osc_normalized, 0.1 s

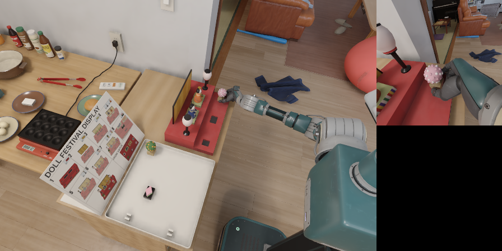R 435 -614 40, 72 -2 -70, -2 -100 1, 22, tips 16 21 124, 15 71 125, 7 45 62, -11 42 56, -22 42 51. Base. Camera 379 319 1004, 15 -57 -81, -95 -31 5

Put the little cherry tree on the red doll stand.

[-0.049, 0.005, 0.063, 0.000, 0.000, 0.000, 0.33, 0.000, 0.000, 0.000, 0.000, 0.000, 0.000, -0.003, 0.002, 0.012, 0.003, -0.010, 0.008, 0.003, -0.004, 0.011, 0.000, 0.000, 0.000]
